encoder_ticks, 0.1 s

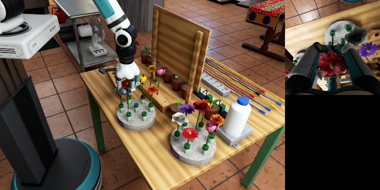R joints 10 39 110 0 32 -66, 547 -84 1020, -1 0 -100, 56 83 -1, 3, tips 0 -9 145, 8 0 145, 5 8 145, -6 8 144, -8 -3 146. Torso joints 880. Base. Camera 669 -820 1578, -6 79 -61, 100 8 1
2161,2491,3296,2047,2413,1301,3,0,-9,145,8,0,145,5,8,145,-6,8,144,-8,-3,146,880,0,0,2048

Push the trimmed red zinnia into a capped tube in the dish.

2160,2518,3287,2045,2397,1304,0,0,-4,142,-4,1,138,-1,-2,138,-1,2,139,2,2,139,880,0,0,2048
